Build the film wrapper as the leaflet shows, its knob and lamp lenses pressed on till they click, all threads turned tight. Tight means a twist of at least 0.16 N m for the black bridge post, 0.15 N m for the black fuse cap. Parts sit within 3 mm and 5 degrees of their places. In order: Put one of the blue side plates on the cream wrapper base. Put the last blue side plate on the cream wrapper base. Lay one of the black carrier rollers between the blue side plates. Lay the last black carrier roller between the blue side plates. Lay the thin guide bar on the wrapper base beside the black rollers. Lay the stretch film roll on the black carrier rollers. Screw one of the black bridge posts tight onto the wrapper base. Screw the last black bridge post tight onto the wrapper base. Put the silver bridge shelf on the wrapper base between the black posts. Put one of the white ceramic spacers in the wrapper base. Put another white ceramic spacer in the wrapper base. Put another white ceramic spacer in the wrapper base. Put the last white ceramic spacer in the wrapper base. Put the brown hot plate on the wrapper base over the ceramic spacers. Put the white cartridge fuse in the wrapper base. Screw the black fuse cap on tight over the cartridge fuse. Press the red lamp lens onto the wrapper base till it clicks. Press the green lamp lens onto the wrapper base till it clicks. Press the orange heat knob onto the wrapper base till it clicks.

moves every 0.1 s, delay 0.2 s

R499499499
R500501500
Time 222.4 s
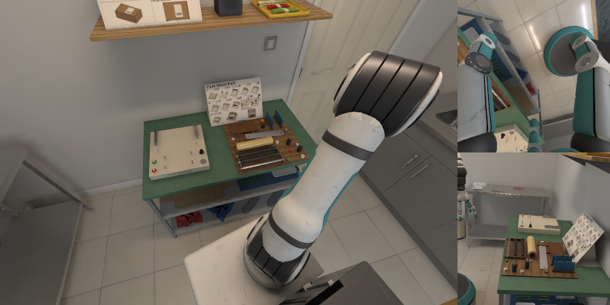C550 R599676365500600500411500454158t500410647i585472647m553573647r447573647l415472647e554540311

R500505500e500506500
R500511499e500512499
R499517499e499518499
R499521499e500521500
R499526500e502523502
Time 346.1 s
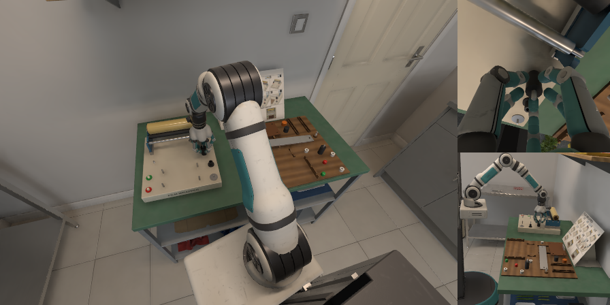C550 R467678407500600500599500485037t500473647i525491646m515521646r484522646l475492646e502553334

R501499499500446500500
R501499499500446500500
R501499499500447500500
R501499500500447501500
R501499500500447501500
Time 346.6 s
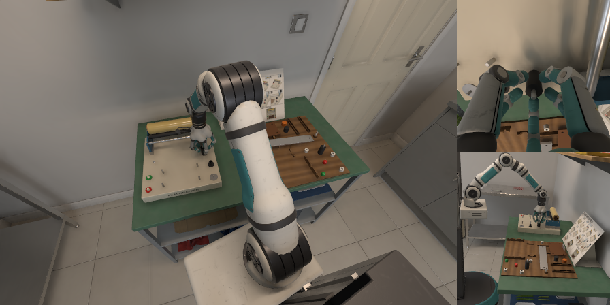C550 R467678407500600500567500575038t500473646i525492646m516521647r484522647l474491646e502553334

R501499500500447500500
R501499499500447500500
R501499499500446500500
R501499499500446500500
R501499500500447500500
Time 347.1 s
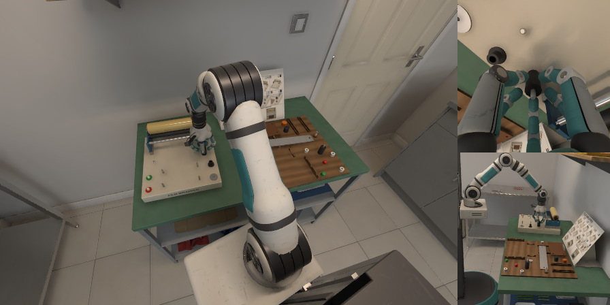C550 R467678407500600500475500597038t500473646i525492646m516521647r484522647l474491646e502553334

R501499500500447500500
R501499500500447500500
R501499499500447500500
R501499499500446500500
R501499499500446500500
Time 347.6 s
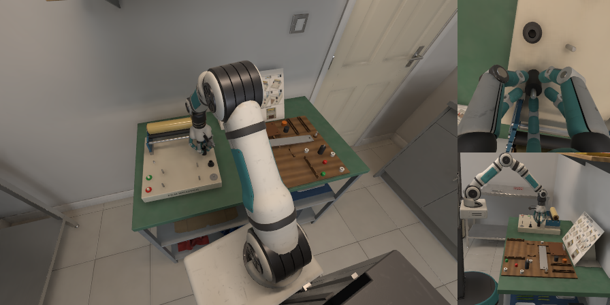C550 R467678407500600500406500533038t500473646i525492646m516521647r484522647l474491646e502553334

R501499500500447500500
R501500500500447501500
R502500499500447501500t500501500i499500500m498498499r501498500l501500500
R502501499500447500500t500505500i495501500m496495499r503496500l504501500
R501501499500446500500r503496500
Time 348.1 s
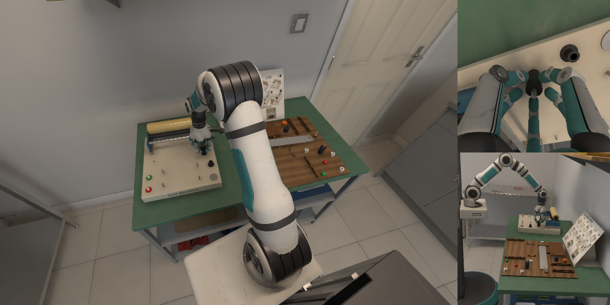C550 R467678407500600500421500439038t500473646i525492646m516521647r484522647l474491646e502553334

R500501499500446500500t500505500i495502500m497496500r503496500l504502500
R501501500500448500500t500505500i495502500m497497500r503496500l504502500
R501500500500465500500t500505500i499500500m501500500r503496500l504502500
R501500500500485501500t500499500m501500500r504495500l504501501
Ri500499499r501499499l505501500
